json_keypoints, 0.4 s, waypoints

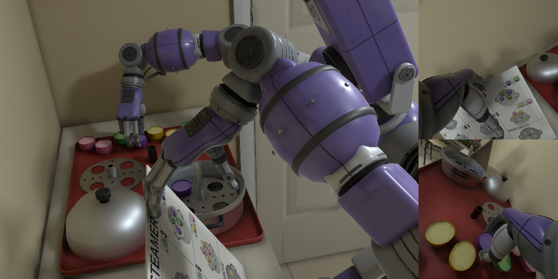R 560 -467 36, 0 0 -100, 42 91 0, 40, tips 15 18 124, 24 73 125, 6 73 125, -10 40 65. L 520 143 275, 0 0 -100, -100 0 0, 96, tips 15 12 123, 21 -106 124, 4 -106 125, -13 -107 122. Base. Camera 610 693 693, -18 -84 -51, -97 25 -7
{"right": {"points": [560.6, -466.2, 155.6, 547.8, -493.9, 35.7, 573.1, -439.1, 35.5], "thumb": [15.4, 17.8, 124.1], "index": [23.7, 73.2, 125.2], "middle": [5.8, 73.1, 125.2], "ring": [-9.9, 40.3, 65.3]}, "left": {"points": [520.0, 143.1, 394.8, 462.0, 143.0, 274.8, 578.0, 143.1, 274.8], "thumb": [15.1, 12.1, 123.1], "index": [21.1, -106.1, 124.1], "middle": [4.0, -106.2, 125.3], "ring": [-12.5, -106.9, 121.5]}, "base": [0.0, 0.0, 0.000]}

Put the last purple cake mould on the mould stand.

{"right": {"points": [560.6, -466.2, 168.0, 550.9, -487.1, 48.1, 569.9, -445.9, 48.0], "thumb": [16.3, 30.2, 122.5], "index": [23.3, 67.7, 124.2], "middle": [5.8, 67.6, 123.6], "ring": [-9.9, 40.3, 61.1]}, "left": {"points": [519.8, 142.8, 395.1, 461.8, 142.7, 275.1, 577.8, 142.8, 275.1], "index": [21.2, -107.0, 123.5]}, "base": [-0.1, 0.0, 0.000]}
